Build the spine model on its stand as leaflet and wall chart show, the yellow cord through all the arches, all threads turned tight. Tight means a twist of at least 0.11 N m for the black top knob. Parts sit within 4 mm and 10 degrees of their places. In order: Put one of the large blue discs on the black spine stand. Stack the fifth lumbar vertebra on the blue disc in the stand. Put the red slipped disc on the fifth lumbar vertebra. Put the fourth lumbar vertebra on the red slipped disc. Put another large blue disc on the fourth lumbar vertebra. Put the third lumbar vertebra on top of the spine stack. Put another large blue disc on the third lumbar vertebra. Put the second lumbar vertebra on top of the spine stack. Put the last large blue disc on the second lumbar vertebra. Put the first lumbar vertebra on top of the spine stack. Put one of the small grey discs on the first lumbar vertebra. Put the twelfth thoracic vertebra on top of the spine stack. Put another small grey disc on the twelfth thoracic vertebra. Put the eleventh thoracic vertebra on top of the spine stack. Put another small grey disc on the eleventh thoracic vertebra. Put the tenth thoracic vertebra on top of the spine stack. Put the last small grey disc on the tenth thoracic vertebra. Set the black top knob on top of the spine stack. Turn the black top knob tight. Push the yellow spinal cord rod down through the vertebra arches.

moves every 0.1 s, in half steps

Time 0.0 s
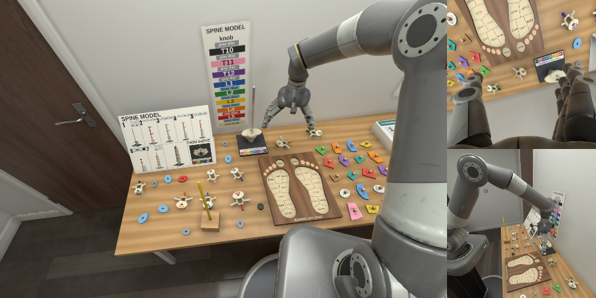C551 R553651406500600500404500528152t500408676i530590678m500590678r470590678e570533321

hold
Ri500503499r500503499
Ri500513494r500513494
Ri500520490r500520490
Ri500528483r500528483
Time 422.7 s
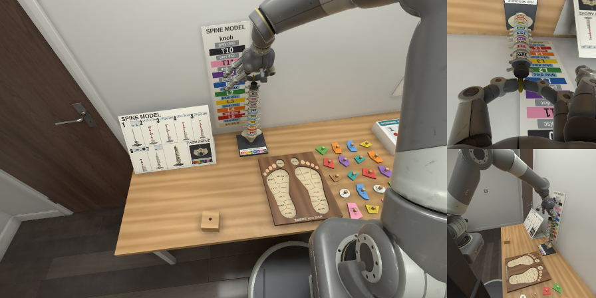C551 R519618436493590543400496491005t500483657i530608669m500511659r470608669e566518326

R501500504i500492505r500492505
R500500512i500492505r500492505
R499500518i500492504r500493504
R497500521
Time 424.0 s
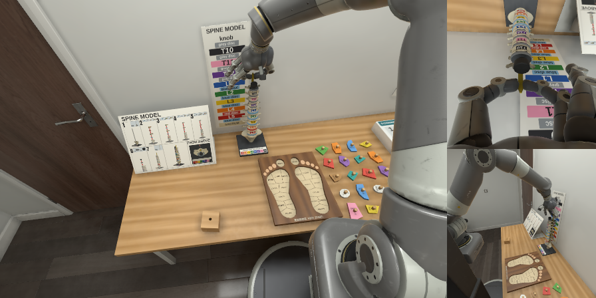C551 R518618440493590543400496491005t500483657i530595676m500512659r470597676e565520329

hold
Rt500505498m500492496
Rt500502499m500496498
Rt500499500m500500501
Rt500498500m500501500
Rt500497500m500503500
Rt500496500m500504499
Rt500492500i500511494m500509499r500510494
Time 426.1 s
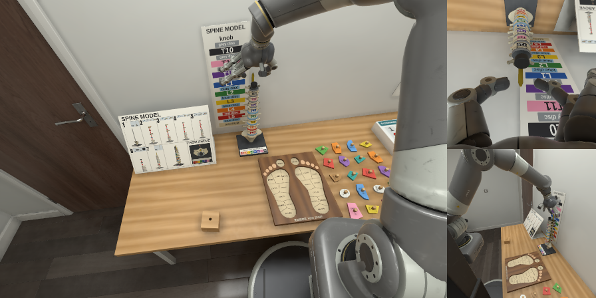C551 R519613439493590543401497491052t500463663i530624657m500538668r470622660e566518326

R506416473m500504504
R506406471t500494504
R502414475t500498501
R503430481t500499500
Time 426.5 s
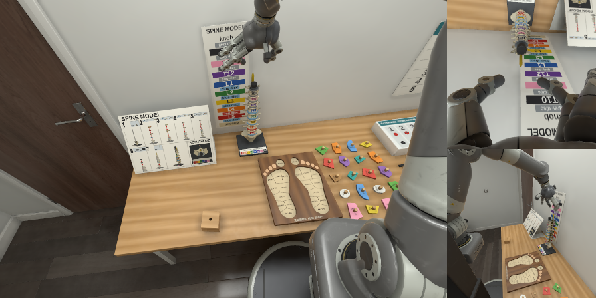C551 R520596434493590543401496491065t500454671i530625657m500543672r470622660e566511316

R502452488t500502499
R501470492
R500484498t500502499
R500494500
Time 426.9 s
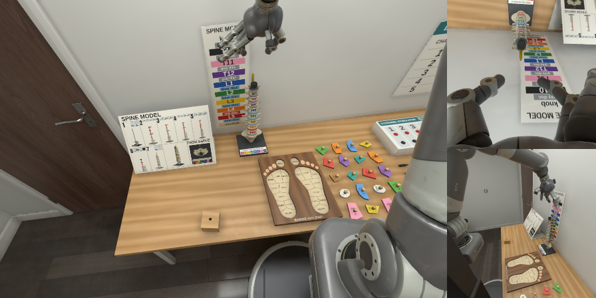C551 R520586431493590543400496491065t500455670i530625657m500542672r470622660e566509313

hold
hold
hold
hold
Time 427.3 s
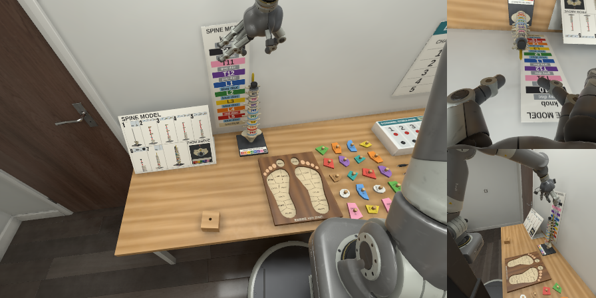C551 R520587431493590543400496491064t500455670i530625657m500542672r470622660e566509313

hold
hold
hold
hold
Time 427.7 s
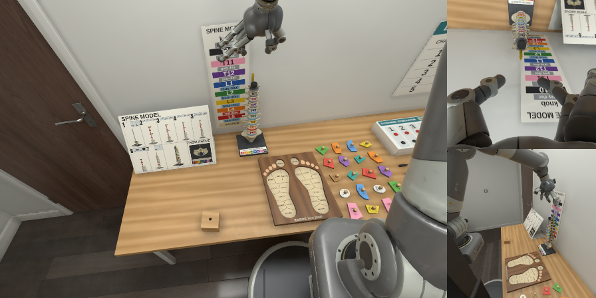C551 R520587431493590543400496491064t500455670i530625657m500542672r470622660e566509313

done
